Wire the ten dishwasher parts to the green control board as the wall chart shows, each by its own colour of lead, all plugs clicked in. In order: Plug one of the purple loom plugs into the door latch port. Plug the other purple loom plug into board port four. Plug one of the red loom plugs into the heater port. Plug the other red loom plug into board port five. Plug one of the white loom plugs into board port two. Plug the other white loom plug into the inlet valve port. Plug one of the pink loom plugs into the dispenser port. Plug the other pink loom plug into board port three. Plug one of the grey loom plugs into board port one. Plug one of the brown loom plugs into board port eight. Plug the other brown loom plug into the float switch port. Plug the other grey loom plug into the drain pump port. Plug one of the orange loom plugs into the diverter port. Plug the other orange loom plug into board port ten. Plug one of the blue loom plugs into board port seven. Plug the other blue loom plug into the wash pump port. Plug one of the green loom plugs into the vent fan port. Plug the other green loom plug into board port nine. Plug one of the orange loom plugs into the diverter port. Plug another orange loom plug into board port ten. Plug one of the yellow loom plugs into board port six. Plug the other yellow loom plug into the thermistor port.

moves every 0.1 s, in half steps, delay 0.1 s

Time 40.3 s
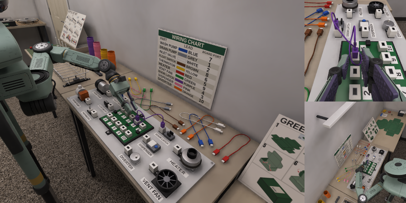C535 R470626422552558437424496435023e351587483

R504386498505502539500e556402485
R507384495504500541500e568430493
R507382498504498541500e581458502
R516390500505498539500e600476508
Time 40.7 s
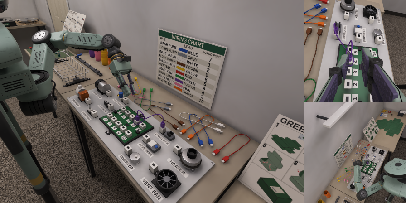C535 R471603422533572439428477435023e364572481

R546414506508498539500e631482506
R577440512509496538500e663492499
R602470518511496539500e682504487
R610492517511494539500e676502466
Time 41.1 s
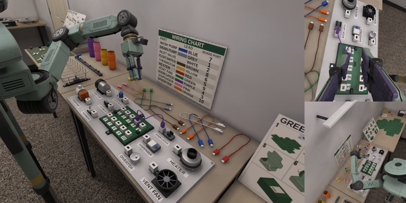C535 R484589425514582444437463431023e394570481

R617502518514494539500e669488441
R607506517515494534500
R570504511511496521500
hold
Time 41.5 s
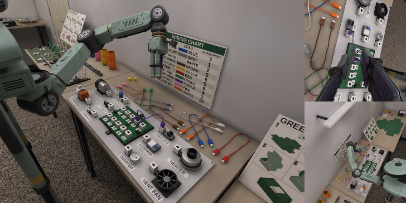C535 R504590428496587450449455427023e419569472

R502500501503498500500
R500500500
hold
hold
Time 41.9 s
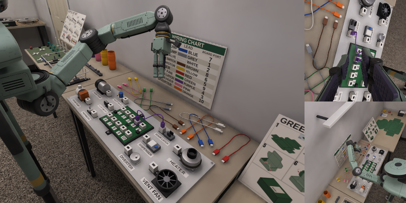C535 R505590429496587451450456425023e424568469

B500497500
B500492500
B500487500
B499481500
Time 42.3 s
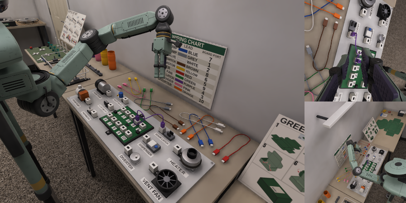C535 R506590427496587451450456425023e424568468

B499477500
B499472500
B500467499
B500464499
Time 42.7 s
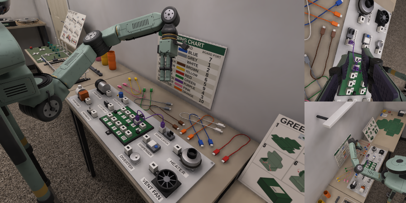C535 R512590420496587451450456425023e430568461

B500460499
B499458500
B499457500
B499455500
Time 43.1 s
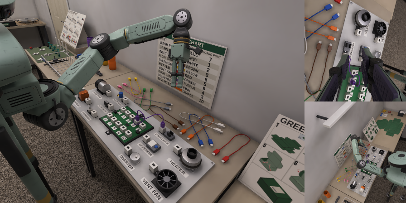C535 R525590405496587451450456425023e444568445

B499455500
B499456499
B500457499
B500457499
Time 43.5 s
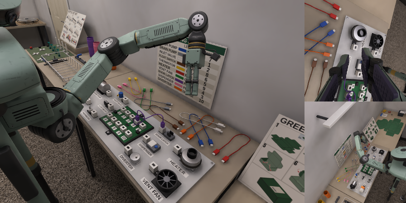C535 R535590392496587451450456426023e453568435

B500460500
B499462500
B499466500
B499471500
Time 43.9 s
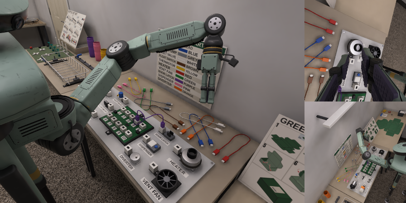C535 R547590378495587452450456426023e466568419

B500475500
B500480500
B500486499
B500491500
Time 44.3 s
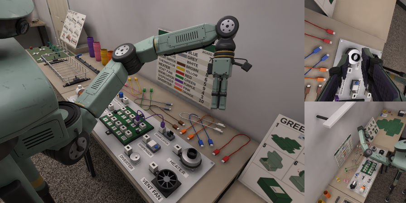C535 R553590372495587452450456426023e472568413

hold
hold
hold
hold
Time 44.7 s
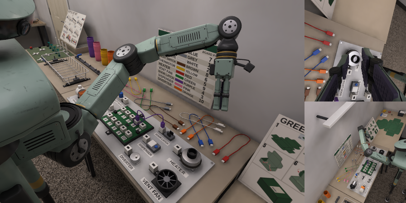C535 R553590372496587451450456426023e472568412

hold
R526536504507498514500
R546572508515494529500
R548600503518492537500
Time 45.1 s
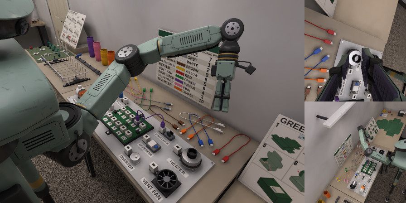C535 R556594372491588454453455424023e475568411

R531606501521492534500
R521612500522494533500
R520612502522494533500
R521614500520494528500
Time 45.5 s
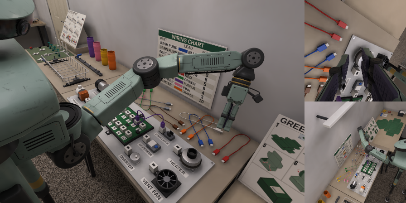C535 R563619373468589466470457415023e494579399

R518606500520490523500
R511570499524466521500
R506528500530440524500
R502500501534424522500
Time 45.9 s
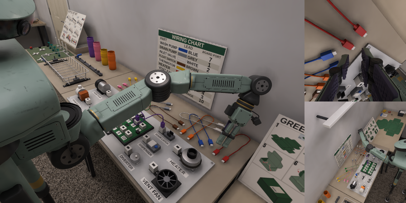C535 R566633373459587472498468405023e501585394

R500496500535422523500
R500498500534420525500
R500500500533424523500e495480496
R500500500521452516500
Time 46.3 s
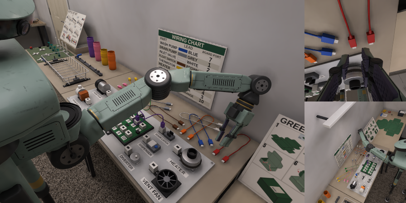C535 R566633373460587471547492412023e500583394

R500500500509482505500
hold
hold
hold
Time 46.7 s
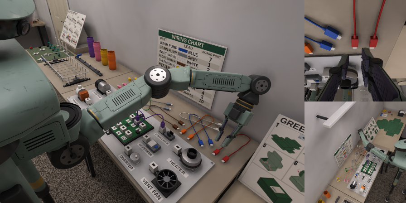C535 R566633373461587471559500420023e500581393

hold
R499532502501500498500
R497564500501500496500
R497566500
R500546500
